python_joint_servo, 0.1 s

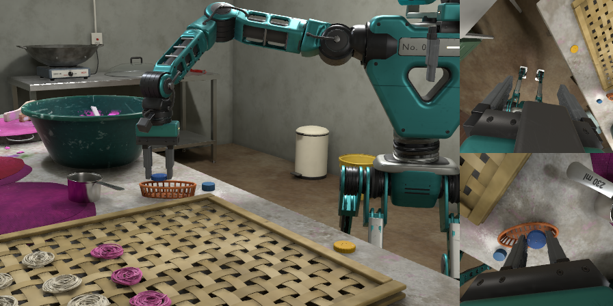R joints 16 103 -49 83 -72 60 -28, 287 -625 56, 0 0 -100, 15 -99 0, 39. L joints 114 9 -92 76 -67 98 -112, 452 -9 316, 0 0 -100, 0 -100 0, 94. Torso joints 133. Camera 1484 -244 405, -96 -17 -23, -18 98 1
right.servo_j([0.287, 1.794, -0.859, 1.457, -1.250, 1.051, -0.481])
right.gripper.move(0.039)
left.servo_j([1.998, 0.155, -1.599, 1.318, -1.170, 1.711, -1.956])
left.gripper.move(0.094)
torso.move(0.133)

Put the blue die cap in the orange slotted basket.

right.servo_j([0.268, 1.748, -0.870, 1.433, -1.276, 1.015, -0.476])
right.gripper.move(0.034)
